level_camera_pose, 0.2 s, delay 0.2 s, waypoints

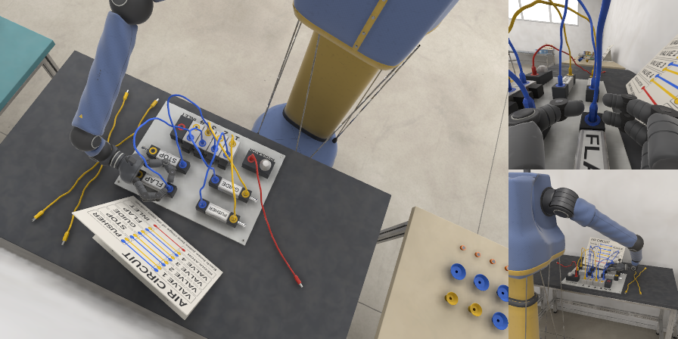R -172 1176 330, 90 15 -42, -42 -2 -91, 27, tips 0 -25 158, 15 23 160, -15 25 160. Base. Camera 1251, 10 94 32, 99 -10 0
R457794333590515458458498409027t500500500i500500500m500500500 B500500500

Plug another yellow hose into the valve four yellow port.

R445789338590515459459498409026m500498500
